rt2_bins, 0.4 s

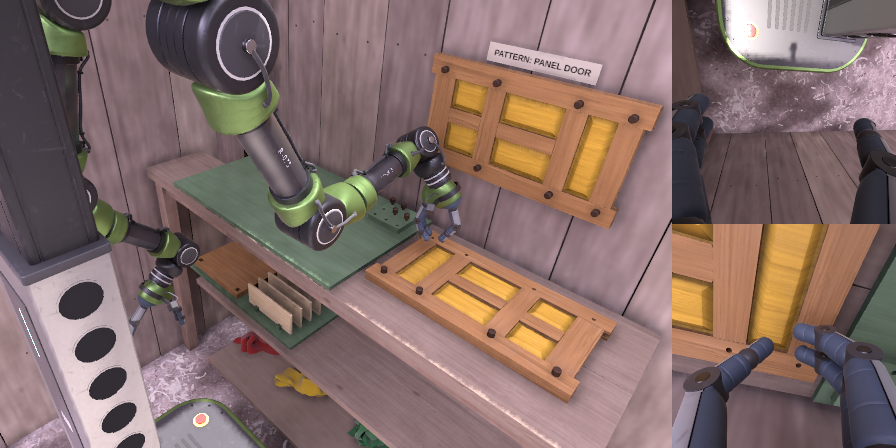R 633 -274 931, 4 -1 -100, -33 94 -2, 18, tips 0 -18 146, 12 17 147, -12 17 147. L 110 220 619, -17 0 -98, -98 0 17, 126, tips 0 75 145, 12 -74 147, -12 -74 147. Base. Camera -258 -734 1574, 63 56 -54, 68 -73 5

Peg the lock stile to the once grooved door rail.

0 159 205 127 128 128 163 218 128 128 128 128 128 128 128 128 128 128 128 128 128 128 128 0 128 128 128 128 128 128 128 128 128 128 128 128
